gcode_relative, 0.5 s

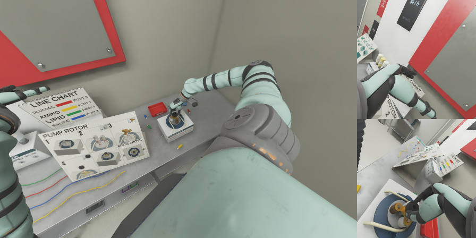R 401 -379 160, 0 0 -100, 55 84 0, 12, tips 15 22 104, 12 57 106, 6 37 54. L 506 46 523, 63 -75 -21, -76 -65 8, 81, tips 13 10 103, 18 -89 104, 3 -89 105. Base. Head -45 52. Camera 46 -55 722, 44 -44 -79, -71 -71 0

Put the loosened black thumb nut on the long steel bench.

T1 G91 G1 X0.1 Y-0.1 Z1.4 A0.1 B-0.1 C53.5 S0.0
T1 M100 (thumb) -1.3 -2.5 0.8
T1 M100 (index) 0.4 1.4 1.2
T1 M100 (middle) 0.1 0.5 -1.1
T2 G91 G1 X0.4 Y0.0 Z-0.1
